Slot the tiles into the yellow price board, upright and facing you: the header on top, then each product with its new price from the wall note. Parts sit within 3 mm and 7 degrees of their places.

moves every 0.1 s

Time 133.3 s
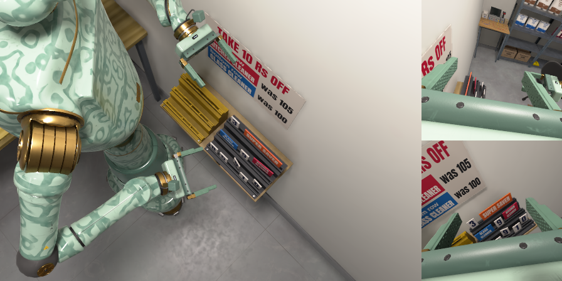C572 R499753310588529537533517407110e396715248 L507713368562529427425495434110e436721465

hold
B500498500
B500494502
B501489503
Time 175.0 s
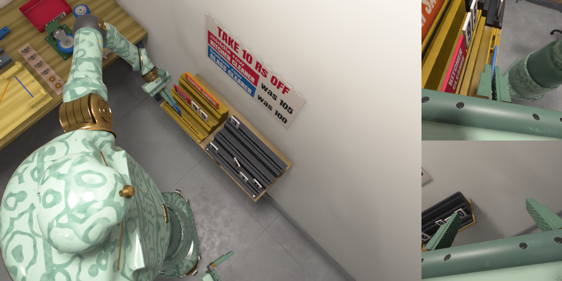C572 R525787235581529551548517414110e442745152 L464817391554564445428501430004e413715404

hold
hold
L500499500
hold
hold
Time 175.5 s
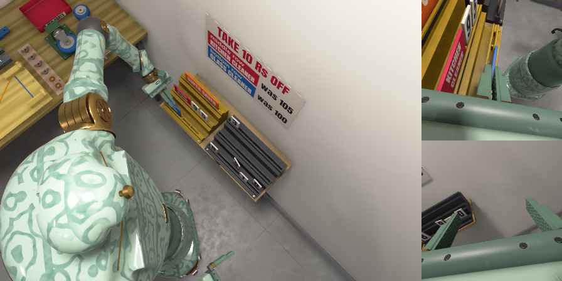C572 R525787235581529551548517414110e442745152 L464818391554564446428501430004e414716404

L501502501500501501500
L501505502
L501509502
L500511500
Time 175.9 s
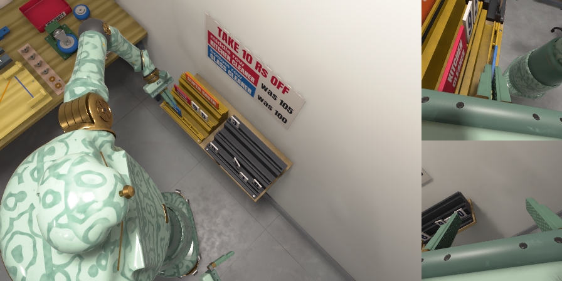C572 R525787235581529551548517414110e442745152 L465821392553565445427501431004e415718404

L500512500
L500511500500500500500
L500507500
L500502500
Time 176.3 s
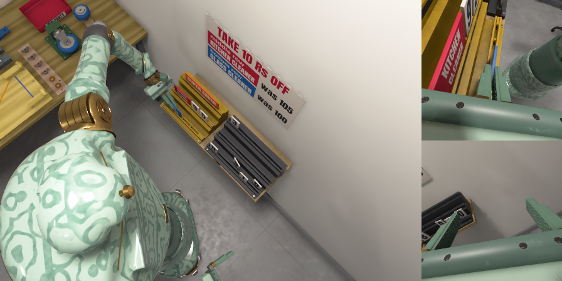C572 R525787235581529551548517414110e442745152 L465825391553564445428500431004e416723402

hold
hold
L500501500500500501517
hold
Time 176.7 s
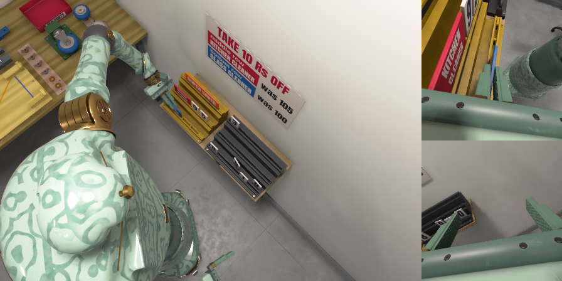C572 R525787235581529551548517414110e442745152 L464825391553565445427500431020e416723402

hold
L500499500
L500497500
L503487498
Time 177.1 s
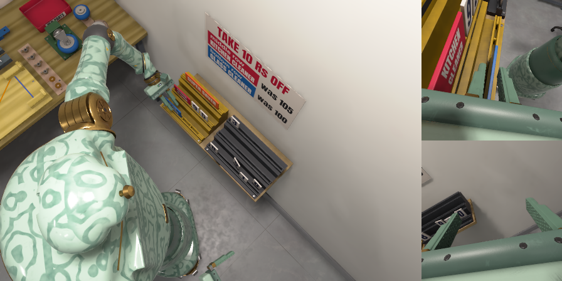C572 R525787235581529551548517414110e442745152 L465825391552565445427500431021e416722402

L507477494
L514475487502501501500
L521478479503503502500
L529484471504504503500
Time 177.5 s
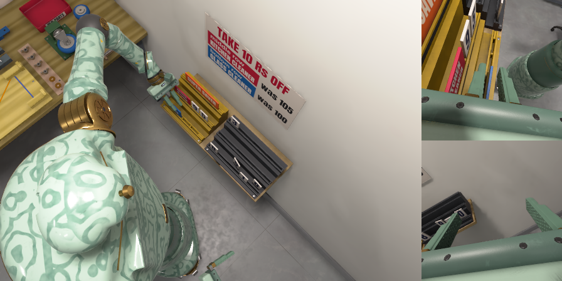C572 R525787235581529551548517414110e442745152 L470815386550567446426501432021e414713405

L534491466505504504500
L536497464505505504500
L537500465505505504500
L537501465505505504500
